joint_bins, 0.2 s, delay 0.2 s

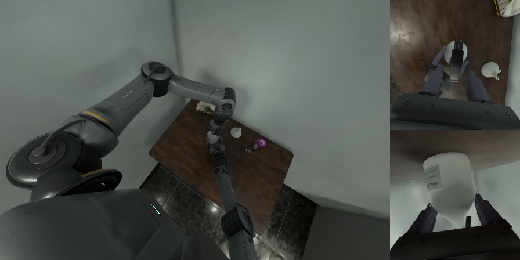R joints 28 -7 -84 26 20 26 44, 500 152 863, 57 79 -24, -81 58 0, 77. L joints 73 26 -98 80 -72 -12 41, 500 152 992, 0 0 -100, 98 -20 0, 48. Torso joints 624. Base. Camera 200 39 1732, 26 25 -93, 70 -72 0

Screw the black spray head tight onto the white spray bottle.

128 128 128 128 128 128 128 200 124 126 126 122 133 127 125 26 128 128 128 128
